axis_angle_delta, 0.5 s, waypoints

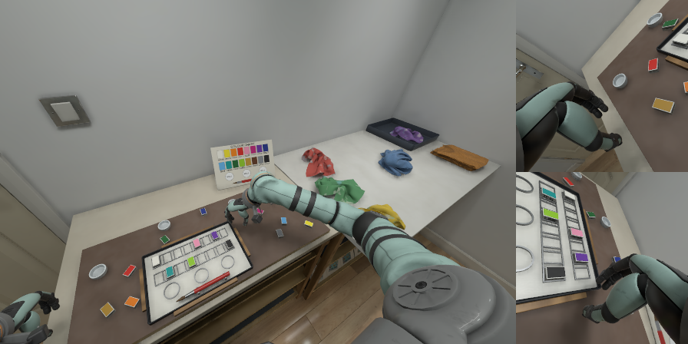R 489 -203 84, -5 -5 -100, 75 66 -7, 37, tips 12 15 105, 18 65 106, 3 64 105. L 428 270 110, 0 0 -100, -100 -4 0, 37, tips 12 -14 105, 18 -64 106, 3 -64 105. Base. Camera 113 -44 627, 67 -41 -62, -49 -87 4

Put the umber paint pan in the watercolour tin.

right position: 0.3 -19.5 0.0; rotation: 0.09 -0.05 0.99 28.7; gripper: 3.7; thumb: 0.0 0.0 0.0; index: 0.0 0.0 0.0; middle: 0.0 -0.1 0.0
left position: 0.0 0.0 0.0; gripper: 3.7; thumb: 0.0 0.0 0.0; index: 0.0 0.1 0.0
base: 0.0 0.0 0.0
